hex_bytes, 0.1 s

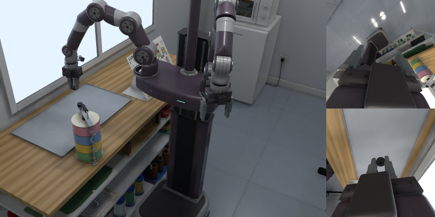R -448 973 1612, 0 100 0, -97 0 24, 24. L 239 786 1120, 0 100 -1, -97 0 -24, 94. Base. Camera 1174, 2 56 83, 100 -4 0

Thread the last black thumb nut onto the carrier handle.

8CF7957837F67F469CFFF800800800800800800000800800800
